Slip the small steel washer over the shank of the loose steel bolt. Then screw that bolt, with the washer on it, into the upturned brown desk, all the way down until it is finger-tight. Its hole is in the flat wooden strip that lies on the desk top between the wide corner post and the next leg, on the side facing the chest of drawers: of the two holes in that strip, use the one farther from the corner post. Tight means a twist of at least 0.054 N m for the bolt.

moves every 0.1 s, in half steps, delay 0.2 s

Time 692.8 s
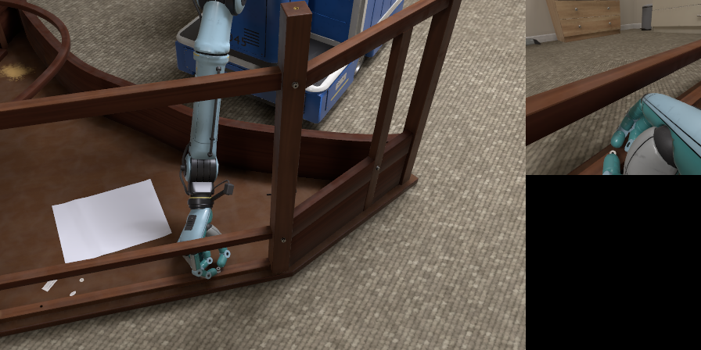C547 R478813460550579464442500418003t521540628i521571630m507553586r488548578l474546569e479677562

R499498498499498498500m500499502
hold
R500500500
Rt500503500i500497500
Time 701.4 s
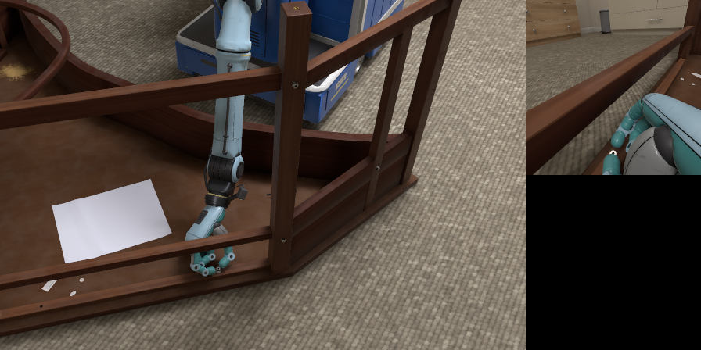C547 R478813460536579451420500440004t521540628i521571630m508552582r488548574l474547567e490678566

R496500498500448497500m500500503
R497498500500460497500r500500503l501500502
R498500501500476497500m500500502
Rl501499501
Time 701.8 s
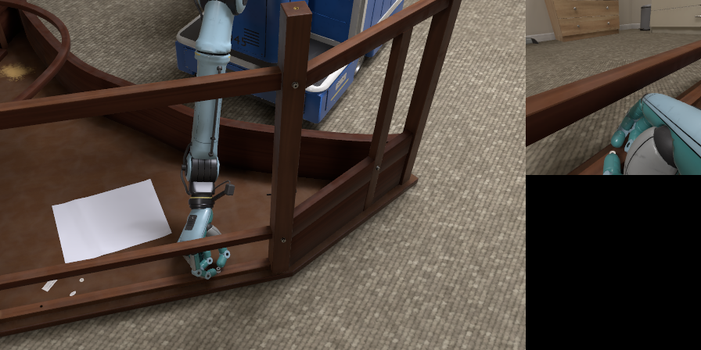C547 R478813459549579464442500419003t520541628i521572630m508552587r488547577l474547569e480678563

Rm500500501
R500498500
hold
Rt500502500i500497500
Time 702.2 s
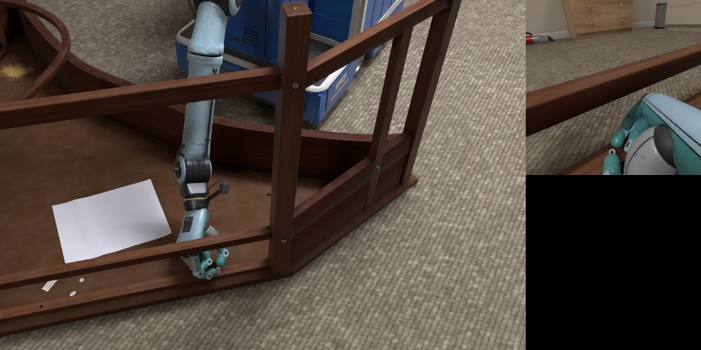C547 R478813460552579468447500415003t520541628i521572630m508552588r488548578l475547571e477678561

Rt500505500i501495500
Ri501495500
Rt500504500i501494500
R499498498500502500500t500498500i500494500
Rt500502498i500497498
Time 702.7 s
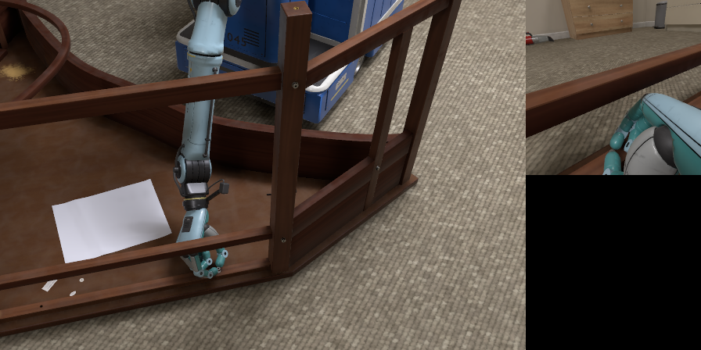C547 R478813460552579468447500415000t520544628i522567630m508552588r488548578l475546571e476678561

Rt501508495i501494495m500500497r500500497l500500498
Rt502514492i502490492m500500496l500500497
R501500502500508500500r500500496l501500497
R501500502500524500500t502515493i503488493m500500496r500500497l501501497
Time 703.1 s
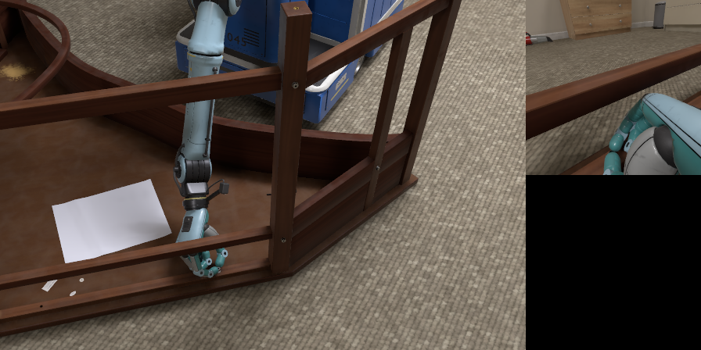C547 R478813460552579468447500415000t520543628i522565630m508552587r488548578l475546570e477678561

R502500503498540501500m500500496r500500497l501501497
R504500502500550500500m500500496r500500497l500501497
R506498501500554500500i498488492m500500496r500501497l500500497e559494504
R506498501500556500500t502513493m500500496r500501497l500500497e558488489
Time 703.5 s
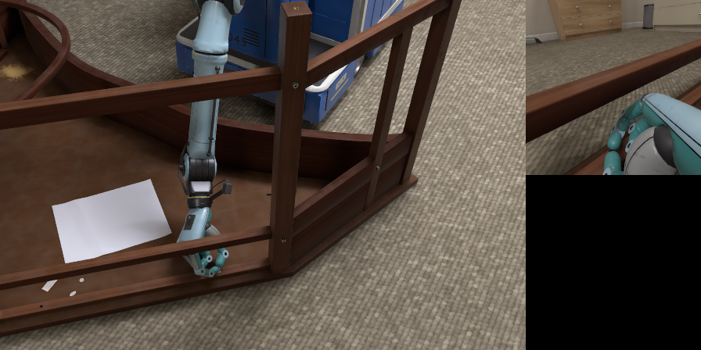C547 R478813460548579462438500422000t521544628i527565630m508552582r489548573l475547566e480677563

R506500501501558502500t503514493m500500497r500501497l500501497
R504502502501560502500t504514492m500501497r499501497
R504502502501562502500
R504502502501566502500m500501498r499502499l500501499
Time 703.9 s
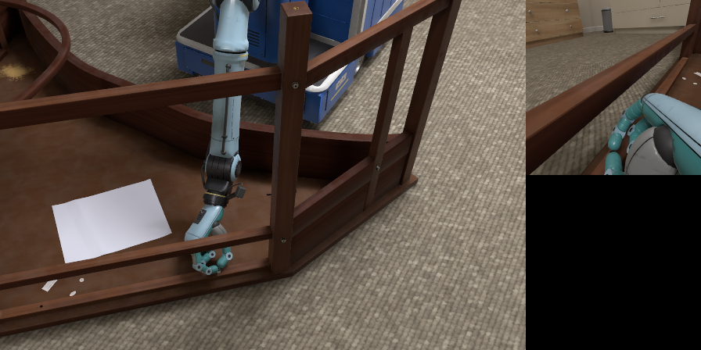C547 R478813460534578448416501445000t519544629i524565631m508552577r489549569l475548562e489676562

R506502501501572502500
R506502501501572502500
R506502501501570502500
R506502501503552500500
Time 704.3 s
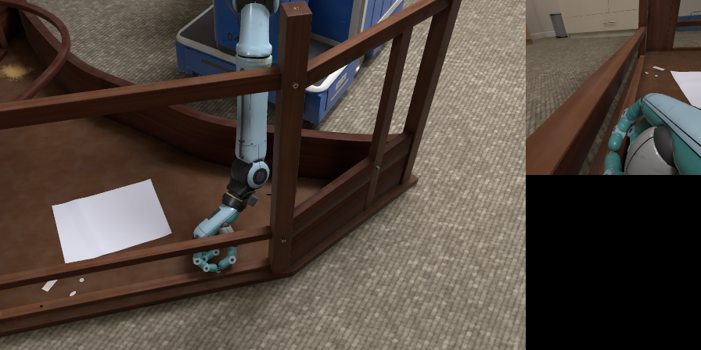C547 R478813460513579440402501479000t520543629i524565630m508553574r488550567l474549561e500675557

R504502502503530500500
hold
hold
R498502501t505515492r500501499
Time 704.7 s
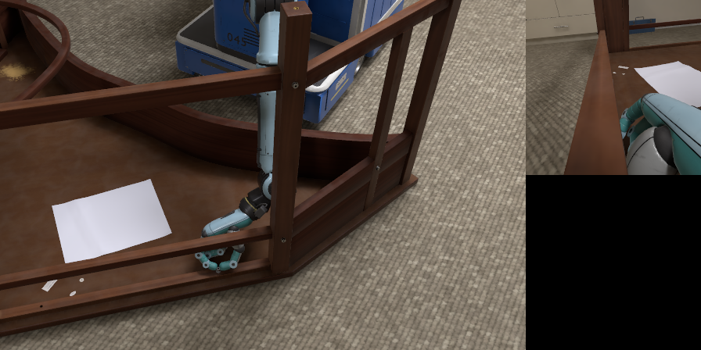C547 R478813460493579439401501512000t520543629i524565630m508553574r488551567l474550561e509679555

hold
Rt503510495i500492495
Rt500503499i500498499r500499500
Rt499500500i500501500
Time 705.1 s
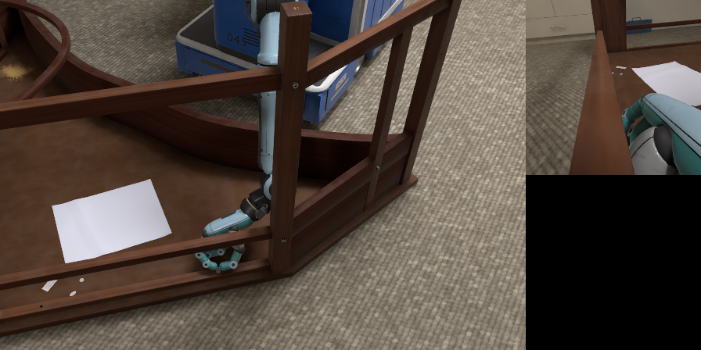C547 R478813460492579440401500513000t521543629i524565630m508553574r488551567l474550560e509680555

R500500500t499499500
R499500498500490500500t499498500i500502500
R496498498500468500500
R493498498500444500500t500497500i500505500m500499503r500499502l500499502e453472512
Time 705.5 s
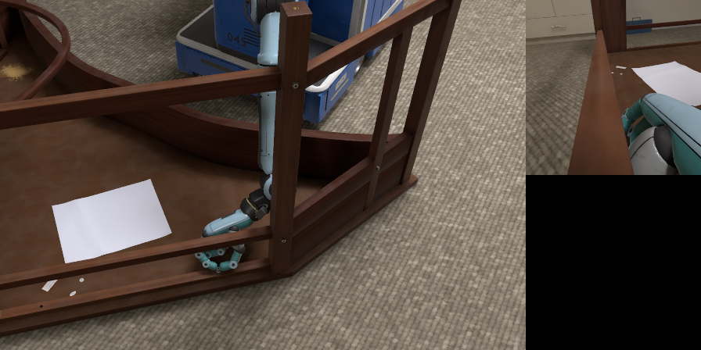C547 R478813460492579440401500513000t520543629i524565630m508553574r488550567l474550560e509680555

R494500499500430500500t501499500i499504500m500498508r500497504l501498506
R496500501500430500500i498503500m500498509r500498507l501497506
R496500501499436498500m500500507r500499505l501497504
R496500501499440498500m499501506l500499504
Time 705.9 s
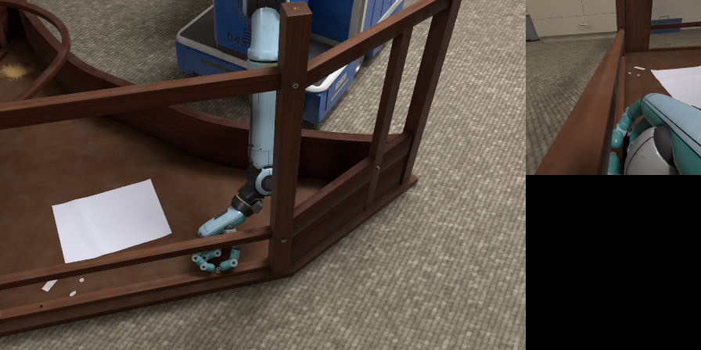C547 R478813460507579440401500488003t520540629i523570630m508552578r488549569l474548563e503676556

R497502500500442497500t500501499r500500502l500501504
R496500498499442498500m500500503r500500502l500501503
R494500499500444500500r500500502e443516528
R494500499500446500500m500500501r500500503l501500501e441504503
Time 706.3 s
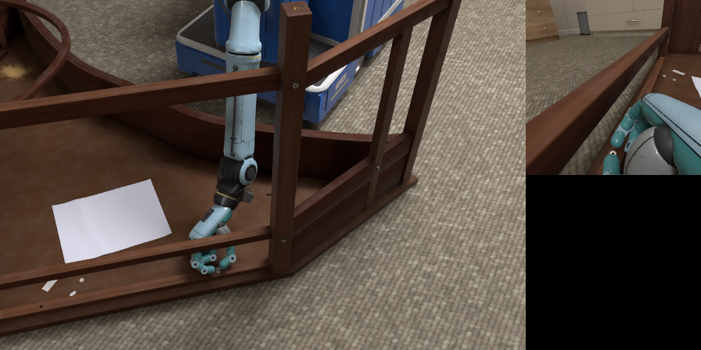C547 R478813459528579446411500454003t521540629i522571630m507552587r488548575l474546569e493676562

R496500498502448499500e438494477
R497500500500448497500e438494470
R497500500500452497500
R498500501500466497500
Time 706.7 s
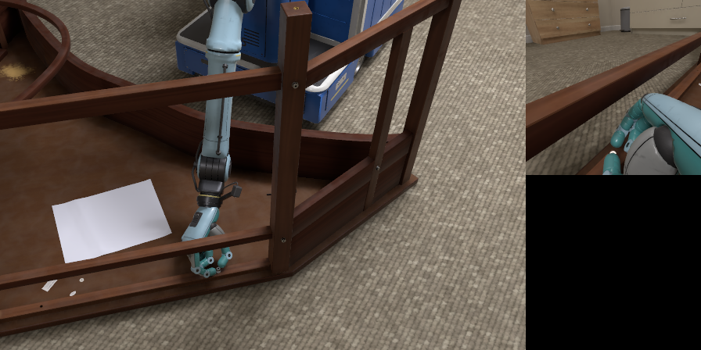C547 R478813459543580458430499428002t521541628i522571630m507552588r488548578l475547571e484678564

hold
hold
hold
hold
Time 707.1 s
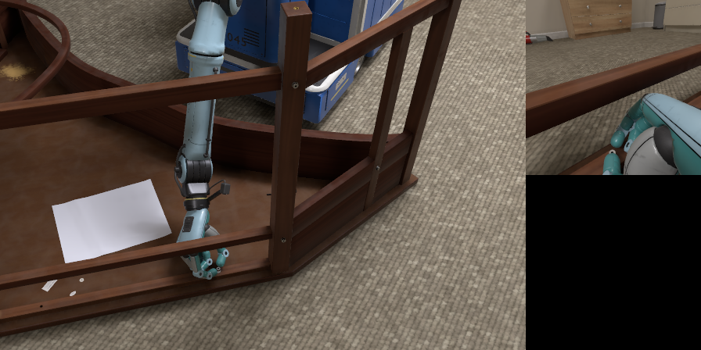C547 R478813460552579468447500415002t521541628i522571630m507552588r488548578l475547571e477678561

Ri500499500
Rt500504500i500495500
R498498501500502500500
Rt500504500i501494499
Rt500499500i501494500
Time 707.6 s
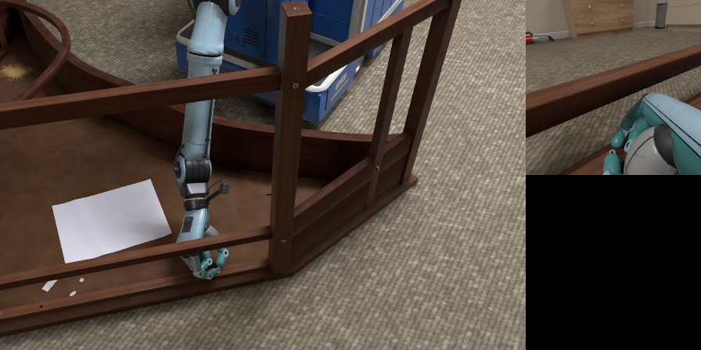C547 R478813460552579468448500415001t521542628i522570630m507552588r488548578l475547571e476678561

Rt500499500i500499500
R502500499500502500500t501505497i501496497m500500499r500500499l500500499
R503502500500506500500t501510495i501492494m500500496r500500497l500500497
R503500500500520500500t501513493i502488492r500500496l501500497
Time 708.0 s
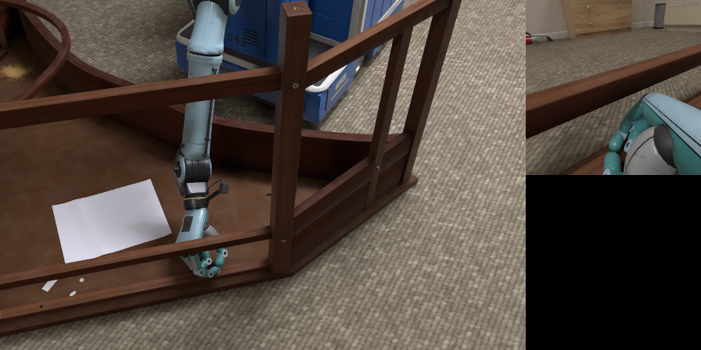C547 R478813460552579468447500415000t521543628i522565631m507552588r488548578l475547571e476677561

R501500502498536501500m500500496r500500496l501501497
R502500503500550500500t502513493i503487492m500500496r500500497l501501497
R504500502500556500500m500500496r500500497l501501497
R505500503500556500500m500500496r500501497l500500497e561488490
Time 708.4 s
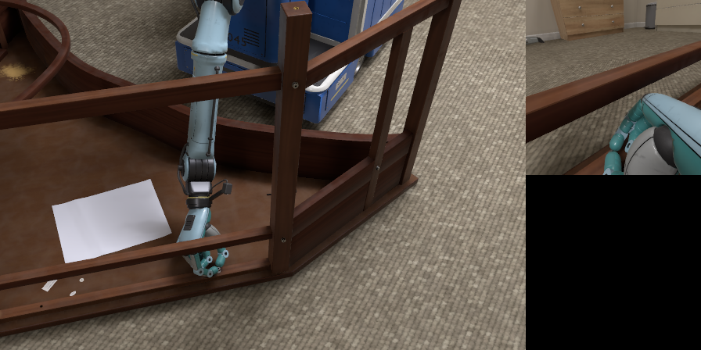C547 R478813460549579463439500421000t520544628i522566630m507552584r488548574l475547568e479677562

R506500501501558502500t502514493m500500496r500501497l500500497
R506500501501560502500m500500496r500501497
R506500501501564502500m500501497r500501497l500501497
R506500501501568502500
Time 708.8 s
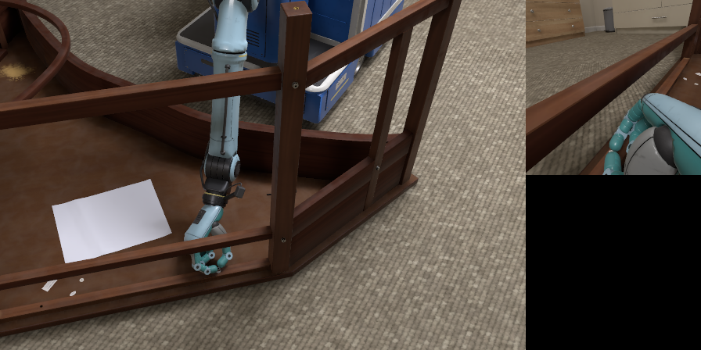C547 R478813460535579449417500444000t520543628i522565630m508552579r489548570l475548564e489675562

R506500501501572502500m500502498r499501498
R506500501501572502500r499502499l500501499
R507500499501570502500
R504500499503554500500
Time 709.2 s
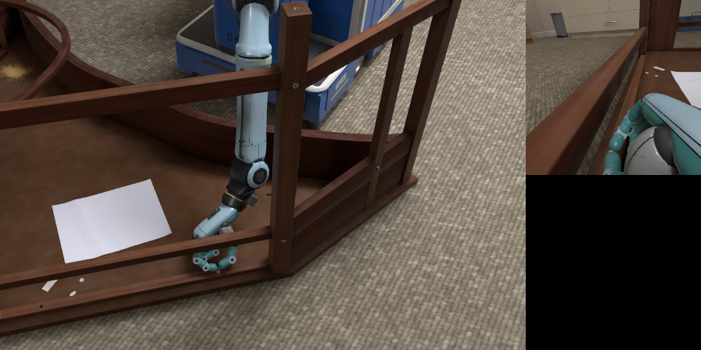C547 R478813460513579440402500479000t520543628i522565630m508553575r488549567l474549561e500674556

R504500499
hold
R500500500500504500500
hold
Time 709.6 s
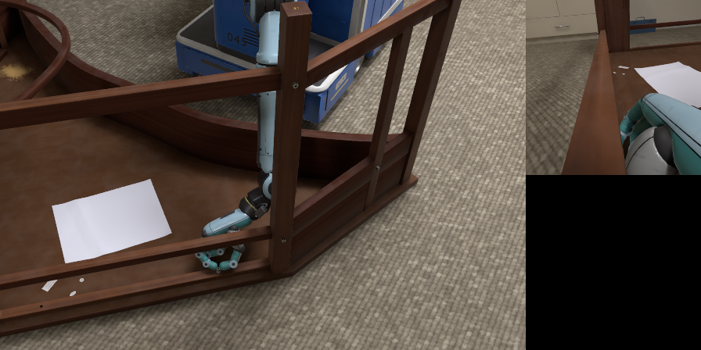C547 R478813460493579440401500512000t520543628i522565630m508554574r488551567l474550561e509679554

hold
R499500498t502510495i502491495
Rt500503499i500497499
R499500498500498500500t500499500i500501500
R499500498500494500500
R496500498500474500500t500498500i500502500
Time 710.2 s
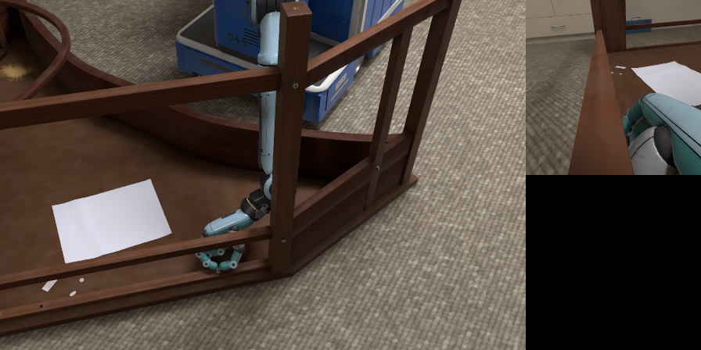C547 R478813460492579440401500513000t521543628i522565630m508554574r488551567l474550561e509679554

R495500497500450500500e461474508
R493500498500432500500t500497500i499505500m500499505r500499502l501498504e441474522
R494502502500430500500t500498500m500498508r501496504l500499504
R497500502499434498500t500499500m500498508r500498507l500499503
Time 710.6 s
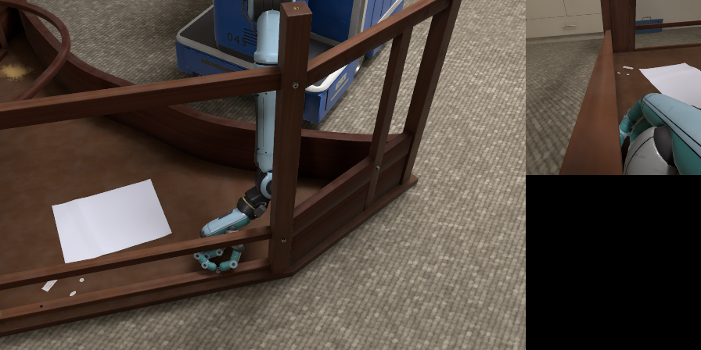C547 R478813460499579439400500501001t520541628i522567630m508554574r488551567l474550561e506677554

R497500502499440498500t500501500m500498505r500499504l501498504
R497500500499442498500m500499504r500499504l501498504
R496500498499442498500m500500503r500500502
R494502499500442500500m500500503r500500502l500500502e440514527
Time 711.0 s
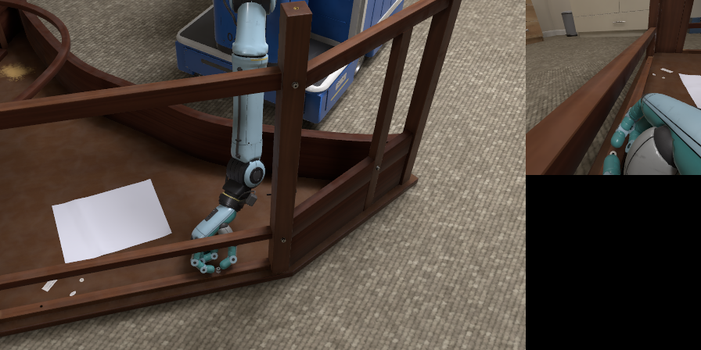C547 R478813460522579443407500463004t520540628i521571630m508551583r488548573l474547565e496675559

R494500499502444499500r500500502l501500502e439506507
R496500501502446499500m500501502r500500502e440500492
R497500500500446497500r500500502l500500502
R497502500500450497500r500501502
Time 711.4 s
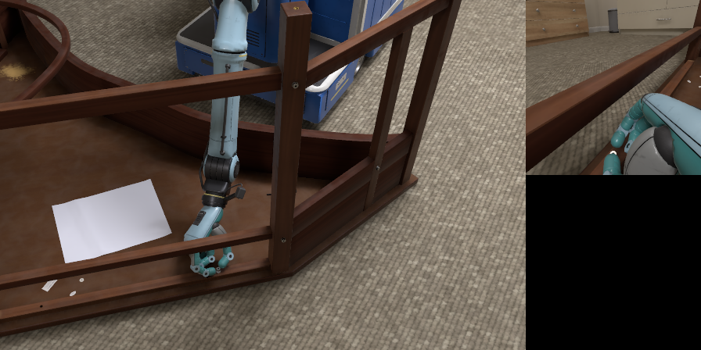C547 R478813459539580454424499435002t520541628i521571630m508551587r488547576l475546569e486677564

R497500500500464497500
hold
Rm500500501
hold
